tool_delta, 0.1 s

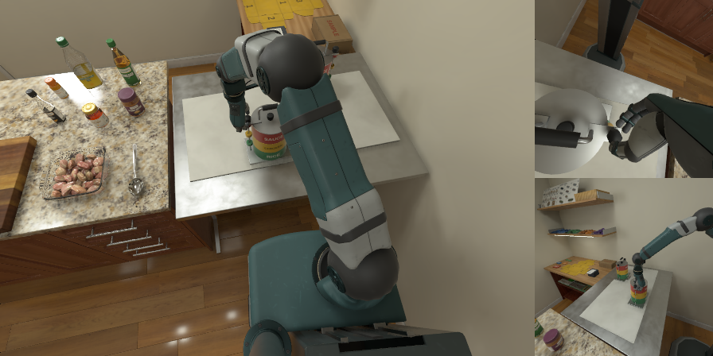R -77 690 608, 16 80 58, -22 60 -77, 25, tips 15 27 124, 24 67 126, 7 67 125. Base. Head -4 62. Camera 934, 0 88 47, 100 0 0

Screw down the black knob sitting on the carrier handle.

R505499501500468458501t500500500i500500500m500500500 B500500500
